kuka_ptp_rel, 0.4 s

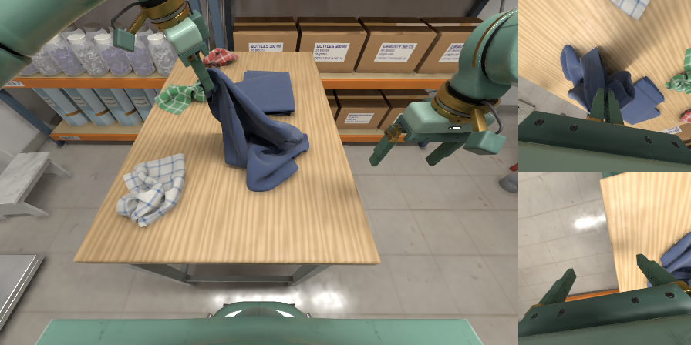R joints 107 67 -87 122 135 -117 94, 427 -299 962, 0 0 -100, -2 100 0, 110. L joints 105 30 -74 86 131 -114 34, 576 113 1041, 12 -23 -97, 87 48 -1, 5. Torso joints 248. Base. Head 0 55. Camera 178 0 1271, 57 0 -82, 0 -100 0

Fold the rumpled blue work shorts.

R: PTP_REL {A1 -0.03, A2 -0.05, A3 -0.01, A4 -0.09, A5 -0.02, A6 0.01, A7 -0.04}
L: PTP_REL {A1 9.41, A2 3.06, A3 -3.25, A4 4.35, A5 7.16, A6 -2.31, A7 14.30}
L: GRIP(0.0)
